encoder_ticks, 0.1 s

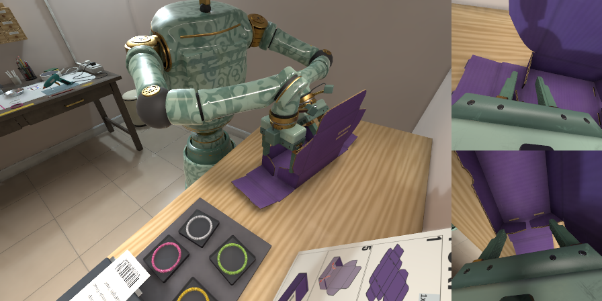R joints 95 23 -82 86 119 -114 11, 557 -93 73, 2 1 -100, 100 -2 2, 89. L joints 76 36 -81 118 52 -100 109, 576 119 53, 74 -3 -68, -3 -100 1, 38. Torso joints 227. Base. Camera 830 -464 475, -64 44 -63, 61 79 -7
3127,2309,1111,3029,3404,750,2177,89,2910,2460,1132,3388,2636,914,3293,38,227,0,0,2048

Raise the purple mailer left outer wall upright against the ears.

3112,2308,1109,3022,3389,758,2167,89,2975,2496,1190,3370,2895,889,3222,42,226,0,0,2048
